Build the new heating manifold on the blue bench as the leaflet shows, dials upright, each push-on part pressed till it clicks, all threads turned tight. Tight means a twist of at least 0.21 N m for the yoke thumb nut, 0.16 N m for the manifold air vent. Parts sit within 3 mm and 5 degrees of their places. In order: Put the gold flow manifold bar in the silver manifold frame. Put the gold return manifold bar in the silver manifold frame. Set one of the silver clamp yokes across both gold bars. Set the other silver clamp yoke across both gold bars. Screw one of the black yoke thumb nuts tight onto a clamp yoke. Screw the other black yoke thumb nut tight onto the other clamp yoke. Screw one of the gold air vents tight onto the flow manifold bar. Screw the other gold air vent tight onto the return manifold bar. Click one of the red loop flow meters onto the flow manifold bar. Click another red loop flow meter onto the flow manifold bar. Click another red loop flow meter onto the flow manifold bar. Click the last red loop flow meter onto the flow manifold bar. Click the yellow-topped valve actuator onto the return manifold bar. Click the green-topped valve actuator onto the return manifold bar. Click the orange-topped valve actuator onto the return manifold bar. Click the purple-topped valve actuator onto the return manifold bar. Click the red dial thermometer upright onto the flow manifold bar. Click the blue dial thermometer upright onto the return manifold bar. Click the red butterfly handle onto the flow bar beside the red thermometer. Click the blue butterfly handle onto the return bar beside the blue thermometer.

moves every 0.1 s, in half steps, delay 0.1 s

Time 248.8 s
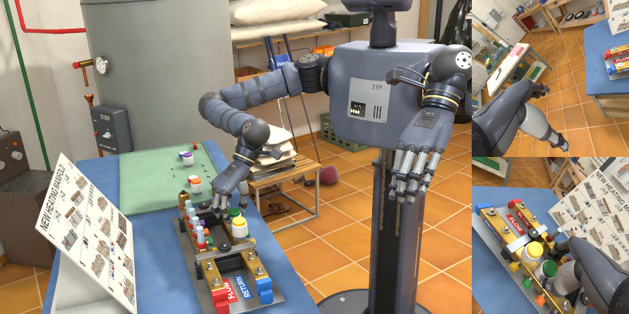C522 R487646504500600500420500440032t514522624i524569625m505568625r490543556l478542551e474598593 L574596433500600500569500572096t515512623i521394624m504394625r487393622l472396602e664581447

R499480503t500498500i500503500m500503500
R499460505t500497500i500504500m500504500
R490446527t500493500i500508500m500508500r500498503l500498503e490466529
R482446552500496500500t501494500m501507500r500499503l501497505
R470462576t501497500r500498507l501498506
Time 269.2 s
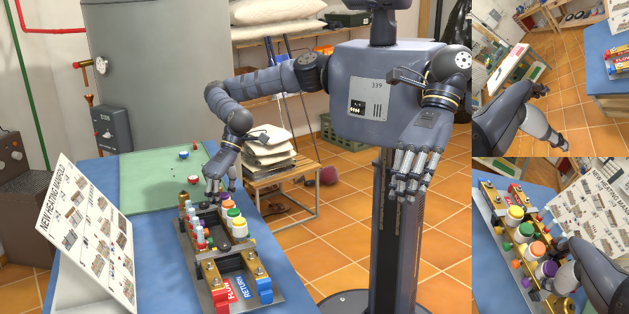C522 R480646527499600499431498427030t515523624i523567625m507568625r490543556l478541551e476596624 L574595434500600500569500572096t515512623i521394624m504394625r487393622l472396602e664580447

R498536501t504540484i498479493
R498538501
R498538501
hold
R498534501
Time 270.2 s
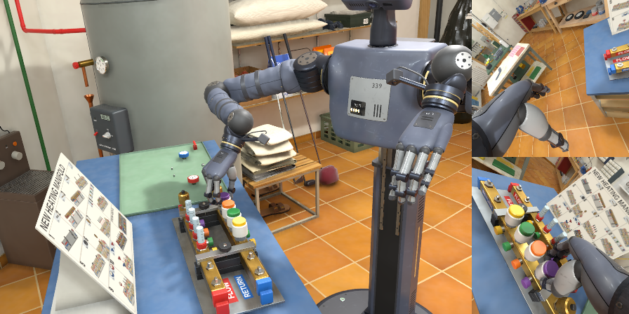C522 R480646527500600499431499428030t515522624i525566625m506568624r490543556l478541551e476596624 L573596433500600500569500572096t515512623i521394624m504394625r487393622l472396602e664581447

R500494500
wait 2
R500496500t503532489i497485495m500486495
R500498500t501511498i499495499m500495499
Rt500499500i500501500m500501500
R500496500t500498500i500502500m500502500
R500478500t500498500i500503500m500503500
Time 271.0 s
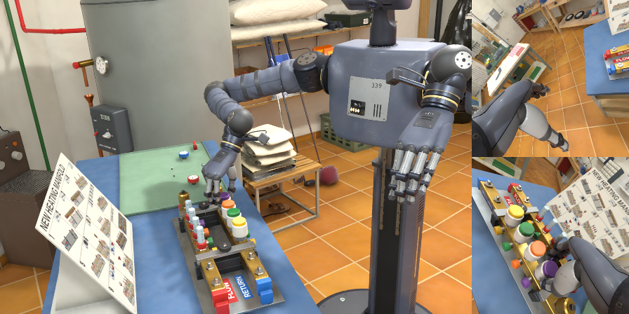C522 R480646527499600499431499427034t515520625i525568626m506569625r490543556l478541551e477596624 L573596434500600500569500572096t515512623i521394624m504394625r487393622l472396602e664580447

R500460507t500497500i500504500m500504500
R489452532t500491499i500512500m500511500r500499502l500500503
R477456563t500493500i499510500m500508500r500498506l500499503
R468476584t500497500m500506500r500499504l501498506
R464502596
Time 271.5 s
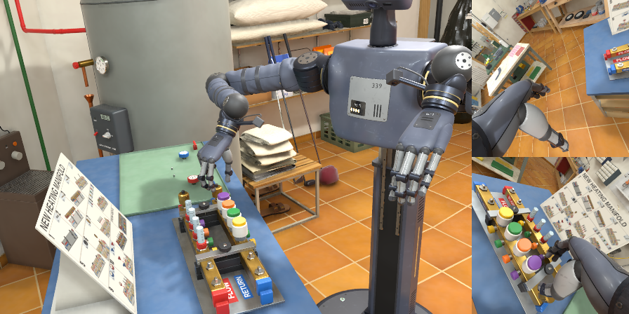C522 R477636536499600499431499427053t515512624i525579626m506579625r490541560l478541554e478591632 L573596433500600500569500572096t515512623i521394624m504394625r487393622l472396602e664580447

R463520599r500500502l500500503
R464526596l500500502
R463530594r500500502
R461530595r500500502
R464532596r500500502l501500501e558456554
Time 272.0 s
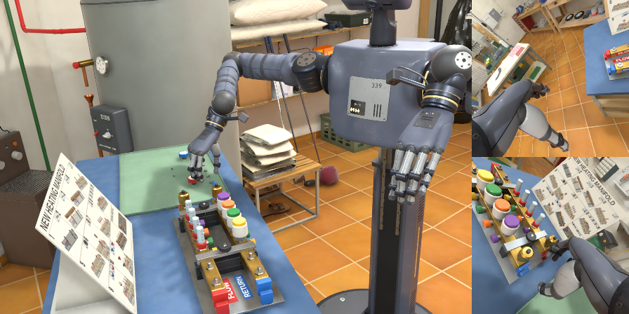C522 R466642565500600499431499427053t515513624i524580626m506580625r490541563l478539559e496575661 L573596434500600500569500572096t515512623i521394624m504394625r487393622l472396602e664580447

R464530596502500499500e554464545
R464530596r500500502
R463530594r500499501
R463532591r500499501
R466532588
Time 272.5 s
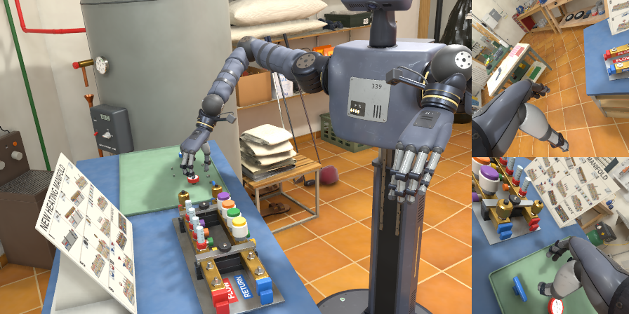C522 R457650588500600500431500427053t515513624i524580626m506580625r490541566l479539559e506567669 L573596434500600500569500572096t515512623i521394624m504394625r487393622l472396602e664581447

R467532582
R470532576e505488501
R478528557
R486524536
R494516517
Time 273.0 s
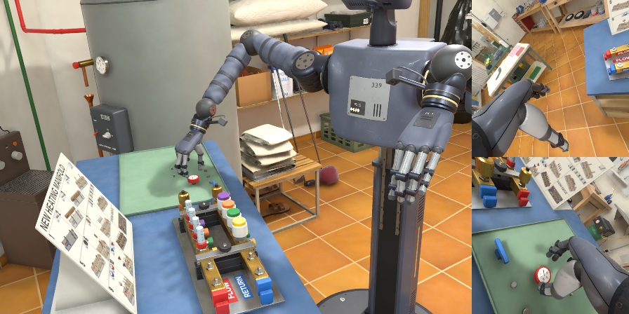C522 R449658607500600500431500427053t515513624i524580626m506580625r490540566l479539559e510561670 L573596434500600500569500572096t515512623i521394624m504394625r487393622l472396602e664580447

hold
hold
hold
R502512499
R502522499
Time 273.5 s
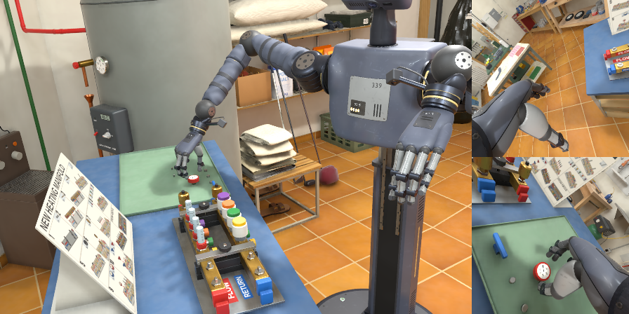C522 R449660609500600500431500427053t515513624i524580626m506580625r490540566l479539559e509562670 L573596434500600500569500572096t515512623i521394624m504394625r487393622l472396602e664580447

R500526500
R500522500
R500512500
hold
R500500500
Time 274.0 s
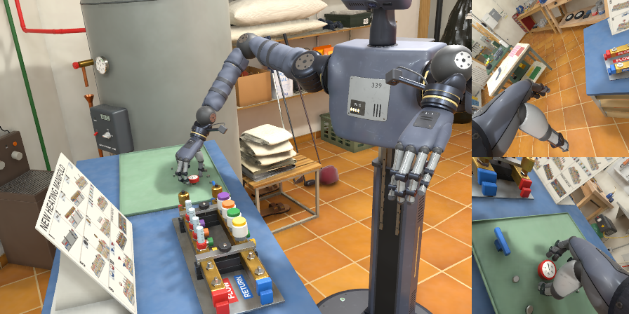C522 R449665608500600500431500427053t515513624i524580626m506580625r490540566l479539559e507564669 L573596434500600500569500572096t515512623i521394624m504394625r487393622l472396602e664580447

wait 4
R500500500
hold
hold
Rt500505500i500495500m500496500
R499500503
Rt500505500i500495500m500496500
Rt500504500i500494500m500496500
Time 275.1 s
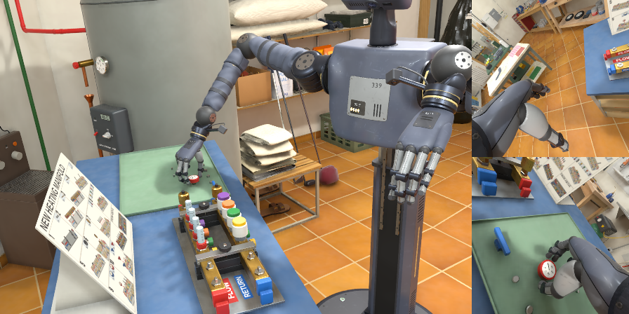C522 R449665609500600500431500427046t515516624i524576626m506577625r490540566l479539559e507564669 L573596434500600500569500572096t515512623i521394624m504394625r487393622l472396602e664580447

Rt500504500i500494500m500496500
Rt500504500i500494500m500496500
Rt500499500i499499500m500496501
Rt500499500m500496501
Rm500495500
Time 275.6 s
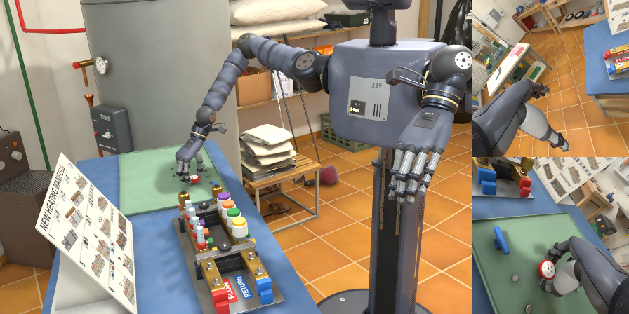C522 R449665609500600500431500427037t515519625i524571626m506572625r490540566l479539559e507564669 L573596434500600500569500572096t515512623i521394624m504394625r487393622l472396602e664580447

Rt500502500i500498500m500499500
Rt501513498i500492499m500494498r500500499l500500499
Rt502525494i499487497m500489496r500500497l500500497
Rt502528493i498486496m500487495
Rt502522495i498489497m500489496r500500497
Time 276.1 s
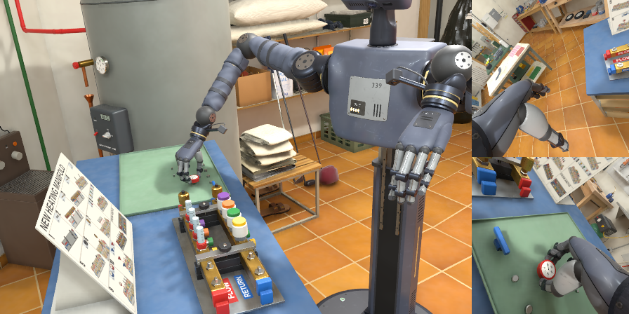C522 R449665609500600500431500427034t515520624i524569626m506569626r490540565l479539558e507564669 L573596434500600500569500572096t515512623i521394624m504394625r487393622l472396602e664580447

R500488500r500500497l501501498
R500468500l501501498
R501444490r500500497l501501498
R505424476r500500497l500500498
R509422453500498500500
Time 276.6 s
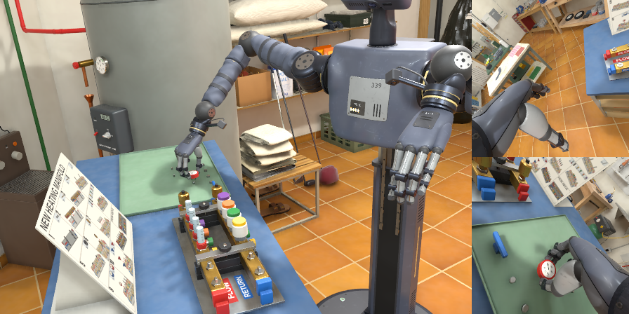C522 R449659608500600500431500427034t515521624i524569626m506569625r491540560l479540555e509561670 L573596434500600500569500572096t515512623i521394624m504394625r487393622l472396602e664580447

R513432427r499501498l500500498
R515450407
R517466399
R518478397m500490496r500501499l500501499
R517484395500498500500
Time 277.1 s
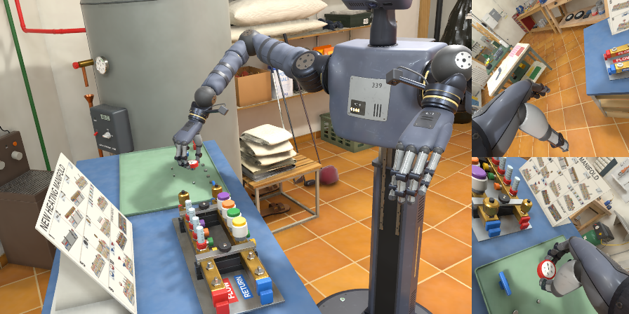C522 R453642585500600500432500427034t515521624i524569626m506569625r490541558l479540552e504565667 L573596434500600500569500572096t515512623i521394624m504394625r487393622l472396602e664580447

R518486394r500501499l500501499
R518486394i499489497r500501499
R518486394
R518488394498498501500r500501499
R518486394
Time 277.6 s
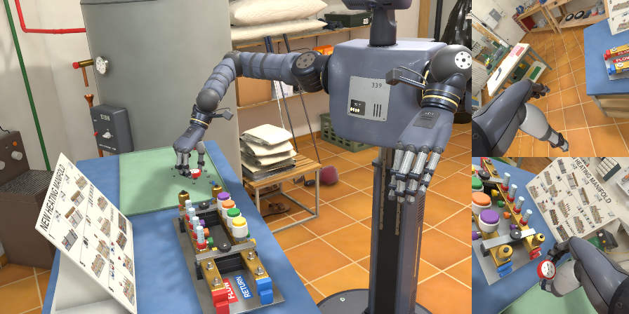C522 R457638559500600500433500426033t515521624i524569626m507569625r490542556l478542551e491579656 L573596434500600500569500572096t515512623i521394624m504394625r487393622l472396602e664580447

R518486394e448554405
R518486394
R518486394500498500500
R518488394
R518488394
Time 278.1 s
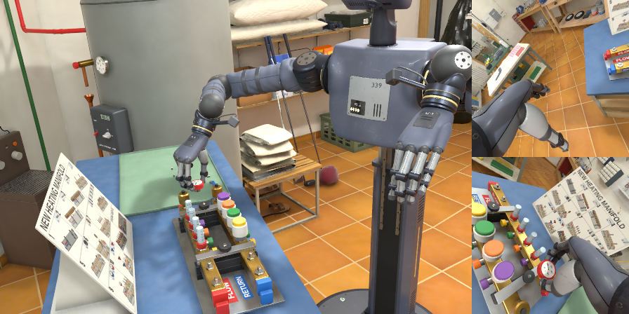C522 R462635530500600500434500425033t515521624i524569626m507569625r490543556l478542551e478594630 L573596434500600500569500572096t515512623i521394624m504394625r487393622l472396602e664580447

R519486395
R519486395500498500500e490508390
R519486395
R518486394498498501500t502523494i498488497
R517488395t503526492i498487496m499488496
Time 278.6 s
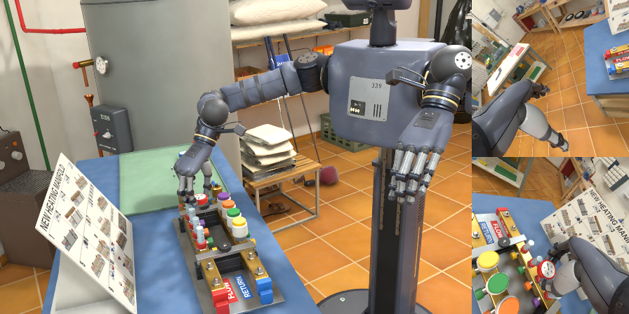C522 R467631502501600501434501425033t515521624i524569626m507569625r490543556l478542551e474598599 L573596434500600500569500572096t515512623i521394624m504394625r487393622l472396602e664581447

R518492397t503529491i498485495m499487495
R517502399t503531490i498484495m499486495
R517514404498498501500
R516534416e531502426
R510558438
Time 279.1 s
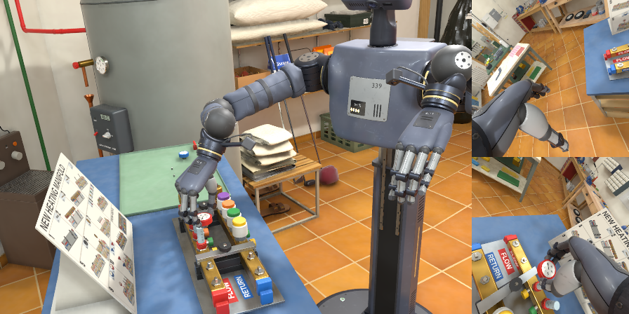C522 R471631473500600500435501424033t515521624i525569625m506569625r490543556l478542551e480598572 L573596434500600500569500572096t515512623i521394624m504394625r487393622l472396602e664580447

R504564463
R501558486
R500538500
R499516503t502522494i497488497m500490496
Rt502521495m500491497
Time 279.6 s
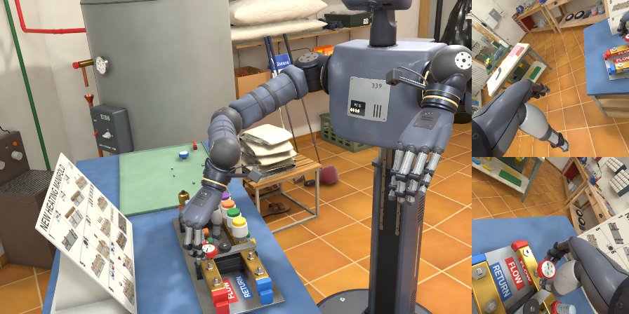C522 R473645464500600500435500424033t515521624i525569625m506569625r490543556l478542551e485603564 L573596434500600500569500572096t515512623i521394624m504394625r487393622l472396602e664581447

Ri498488497
hold
R500502500501498497500
R501504502501498495500
R501506502500498496500
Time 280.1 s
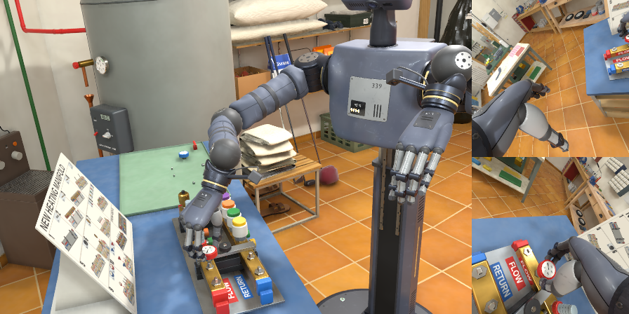C522 R473645464501600500436500423033t515521624i524569625m506569625r490543556l478542551e485603564 L573596434500600500569500572096t515512623i521394624m504394625r487393622l472396602e664581447

R500508500
R500510500
R500508500
R500506500
hold
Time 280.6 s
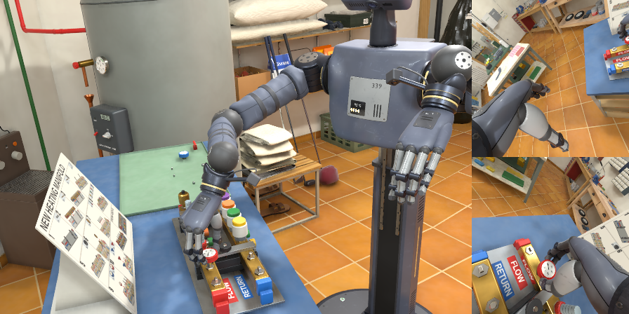C522 R473647464503600500437501423033t515521624i524569625m506569625r490543556l478542551e485604564 L573596434500600500569500572096t515512623i521394624m504394625r487393622l472396602e664581447

Rt502525493i498487496m500489496
Rt502528492i498485496m500488496
Rt502530490i498484495m500487495
R501508502t504537486i498480493m500483493
R501514502t504539485i497479493
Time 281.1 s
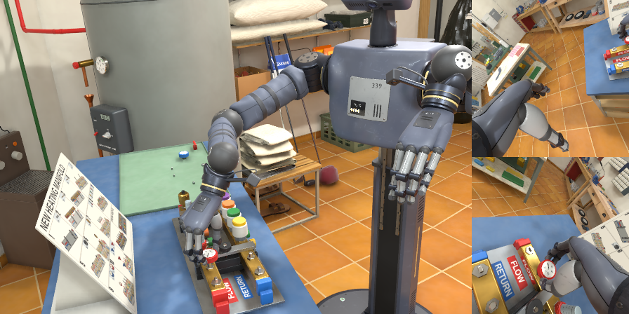C522 R473648464503600500437501423033t515521624i524569625m506569625r490543556l478542551e486605564 L573596434500600500569500572096t515512623i521394624m504394625r487393622l472396602e664581447

R500520500m500482493
R500528500
R499532503
R499534503
R498538501503500498500
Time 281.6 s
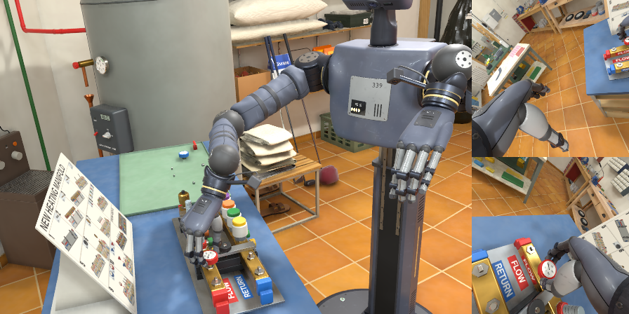C522 R473649464502600498437500423032t515522624i523569625m506568625r490543556l478542551e486606564 L574595434500600500569500572096t515512623i521394624m504394625r487393622l472396602e664581447

R498538501
R501538502
hold
R499530503
R499520503
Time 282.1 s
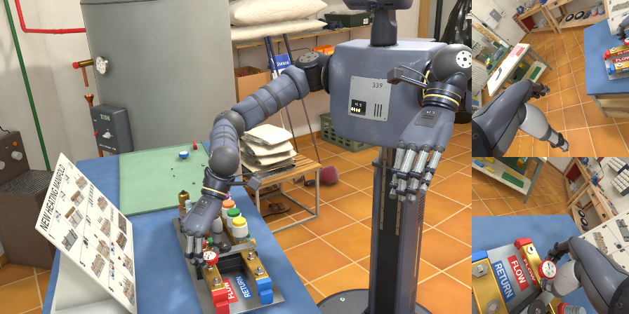C522 R473650464502600498437500423032t514521624i523568625m506568624r490543556l478542551e486606564 L574595434500600500569500572096t515512623i521394624m504394625r487393622l472396602e664581447

R499514503
R499512503
R500510504
hold
R501512502
